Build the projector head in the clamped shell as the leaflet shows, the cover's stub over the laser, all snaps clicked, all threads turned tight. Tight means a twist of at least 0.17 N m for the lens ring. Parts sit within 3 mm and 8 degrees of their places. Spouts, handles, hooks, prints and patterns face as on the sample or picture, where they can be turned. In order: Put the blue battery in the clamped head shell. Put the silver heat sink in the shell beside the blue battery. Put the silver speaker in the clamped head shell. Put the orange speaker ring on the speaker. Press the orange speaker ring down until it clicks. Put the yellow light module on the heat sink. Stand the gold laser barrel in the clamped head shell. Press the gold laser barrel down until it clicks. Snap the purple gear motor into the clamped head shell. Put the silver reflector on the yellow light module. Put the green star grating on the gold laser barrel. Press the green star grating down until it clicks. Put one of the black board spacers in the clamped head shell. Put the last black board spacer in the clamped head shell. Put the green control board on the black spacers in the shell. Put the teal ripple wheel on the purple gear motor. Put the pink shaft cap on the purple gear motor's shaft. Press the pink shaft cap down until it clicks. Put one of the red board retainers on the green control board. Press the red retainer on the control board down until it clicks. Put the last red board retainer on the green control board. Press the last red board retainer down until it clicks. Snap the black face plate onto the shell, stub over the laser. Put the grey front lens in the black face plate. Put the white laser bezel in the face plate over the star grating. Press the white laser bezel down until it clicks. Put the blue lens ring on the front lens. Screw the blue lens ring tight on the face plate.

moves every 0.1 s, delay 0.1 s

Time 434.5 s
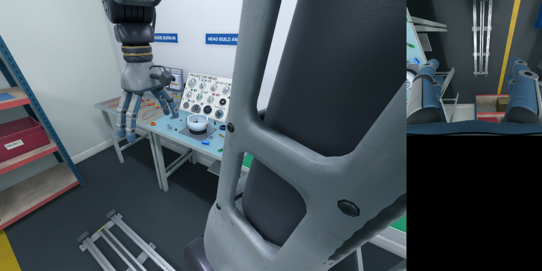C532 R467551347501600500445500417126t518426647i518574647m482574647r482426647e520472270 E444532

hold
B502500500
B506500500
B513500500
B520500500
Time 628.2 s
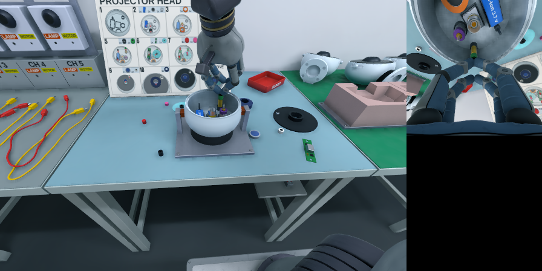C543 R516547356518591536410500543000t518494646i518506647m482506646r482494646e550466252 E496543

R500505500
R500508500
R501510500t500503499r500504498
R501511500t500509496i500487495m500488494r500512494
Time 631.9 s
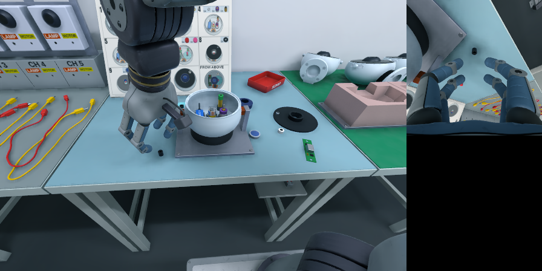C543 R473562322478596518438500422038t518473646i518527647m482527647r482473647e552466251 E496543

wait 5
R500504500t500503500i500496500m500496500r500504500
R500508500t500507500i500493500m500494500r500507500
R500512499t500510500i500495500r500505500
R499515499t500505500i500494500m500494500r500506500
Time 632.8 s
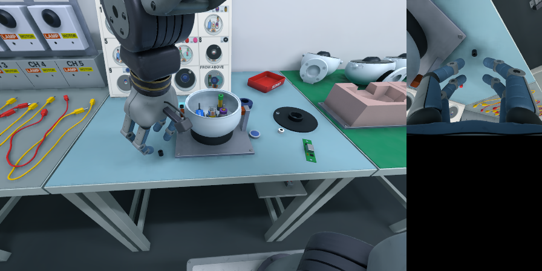C543 R474565322478596518438500422027t518479647i518522647m482522647r482478647e551466252 E496543

R499516500t500505500i500495500m500494500r500506500
R500514500t500507497i500488496m500488496r500512496
R501508500t500501500i500499500m500498500r500501500
R500504500t500502500i500496499m500495499r500504499
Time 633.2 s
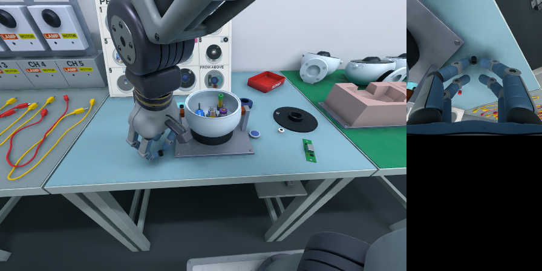C543 R473571322478596518438500422012t518486645i518514645m482513645r482486645e549465254 E496543

Rt500508497i500488495m500488495r500512495
R500500500t500499501i500501501m500502501r500499501
hold
Rt500495502i500506503
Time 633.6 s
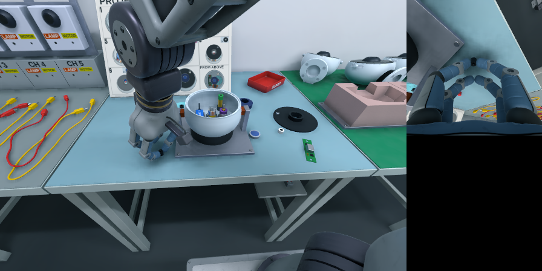C543 R473571322478596518438500422013t518485646i518514646m482512645r482488645e549465254 E496543

Rt500498501r500496501
Rt500502500i500499500m500499500r500501500
Rt500506500i500495500m500495500r500505500
hold
Rt500505500i500495500m500495500r500505500
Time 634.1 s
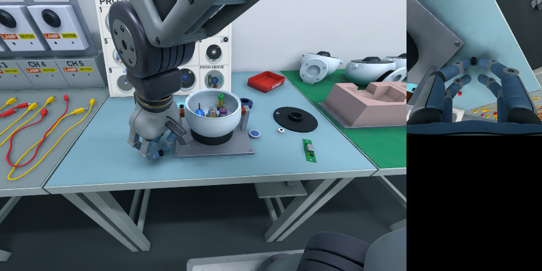C543 R473571322478596518438500422010t518488647i518513647m482512647r482488647e549465254 E496543

Rt500503498i500495498m500496498r500504498
Rt500504498i500493497m500495498r500504498
Rt500505498i500491497m500495498r500505498
Ri500494498r500503499
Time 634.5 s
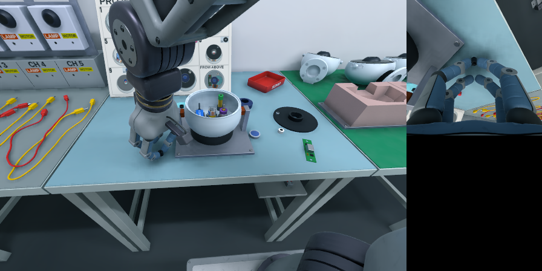C543 R473571322478596518438500422007t518489646i518512646m482507645r482492645e549465254 E496543

Rr500502500
R500499500i500494498
R500494500m500499500
R500487501
R503476504
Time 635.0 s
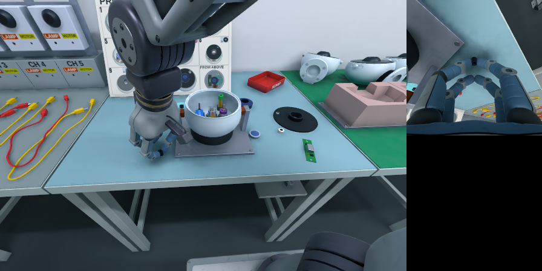C543 R473570322478596518438500422007t518489647i518512647m482507645r482493645e550465254 E496543

R506467507
R510459512
R514455517
R519458523499501499500
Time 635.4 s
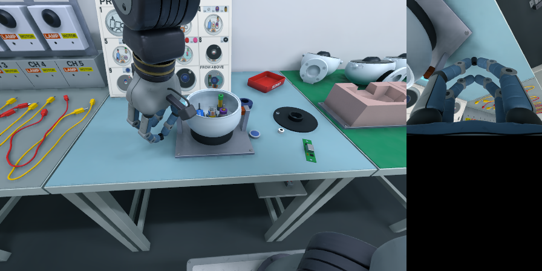C543 R476557325478596518438500422007t518489647i518512647m482507645r482493645e554466250 E496543

R522465528
R523478528
R521489526500501499500
R517497521
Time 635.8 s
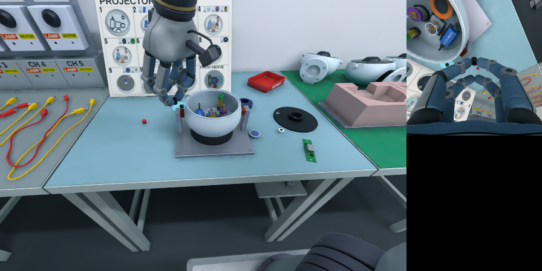C543 R485542336478596517437499422007t518489647i518512647m482507645r482493645e553466249 E496543

R514501517
R515503519
R517506522
R515512519
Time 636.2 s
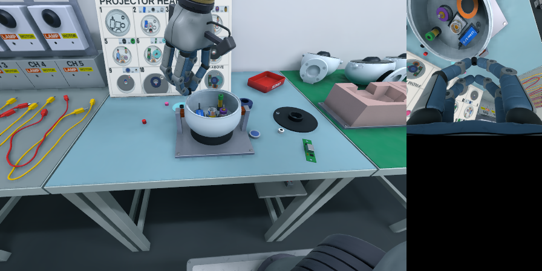C543 R493542347479596517437500423007t518489647i518512647m482507645r482493645e550465253 E496543

R510517512
R505520506
R502519502
R500513500
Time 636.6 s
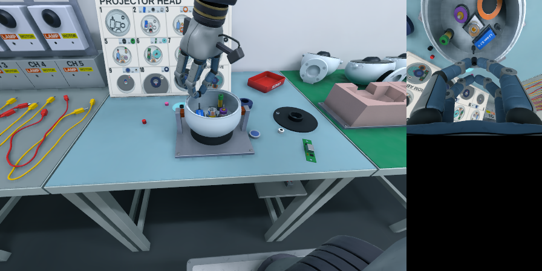C543 R497549351479596517436500423007t518489647i518512647m482507645r482493645e548466256 E496543

hold
R500501500
hold
hold
hold
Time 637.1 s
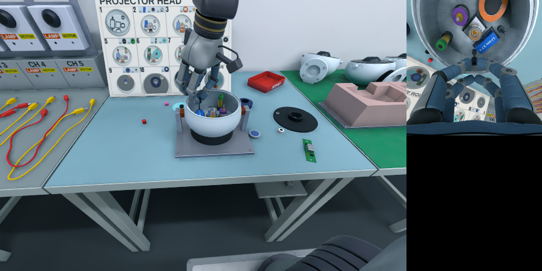C543 R497551351479596517436500423007t518489647i518512647m482507645r482493645e548466257 E496543

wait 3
R500501500
R500503500
R500504500
R500505500
R500506500
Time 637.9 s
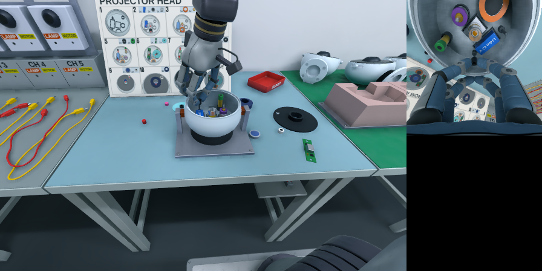C543 R497553351479596517436500423007t518489647i518512647m482507645r482493645e548466257 E496543

R500506500
R500505500
R500503500
hold
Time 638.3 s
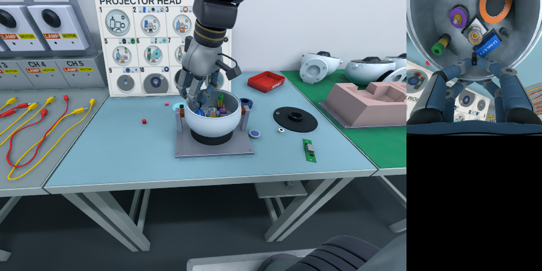C543 R497555351479596517436500423007t518489647i518512647m482507645r482493645e548466258 E496543

hold
Rt500503499i500496499r500501500
Rt500501500i500499500m500499500r500501500
Rt500499500i500501500m500501500r500499500
hold
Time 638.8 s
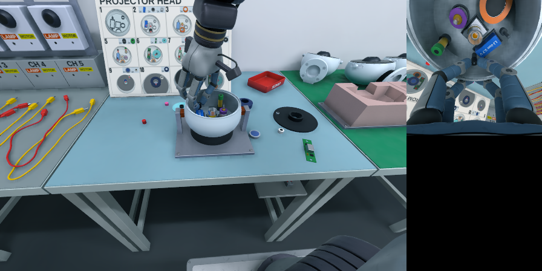C543 R497555351479596517436500423008t518488647i518513647m482507646r482493646e548466258 E496543

Rt500499500i500501500m500502500r500498500
Rt500499500i500501500m500502500r500498500
Rt500497500i500503500m500503500r500497500
hold
R500497500i500501500m500504501r500496501
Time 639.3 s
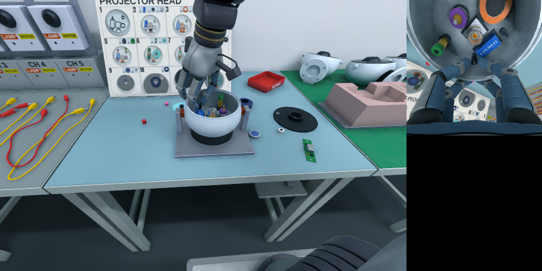C543 R497555351479596517436500423013t518486647i518515647m482510646r482490645e548466258 E496543

R500493500m500504501r500496501
R500487500
R500483500i500499499
R500482500r500498500
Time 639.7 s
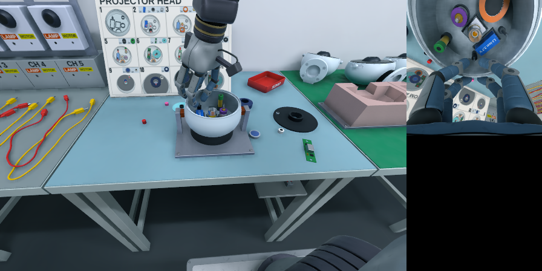C543 R497551351479596517436500423015t518485647i518516647m482514646r482486646e548466256 E496543

R500484500m500501500
R500490500
R500495500
hold
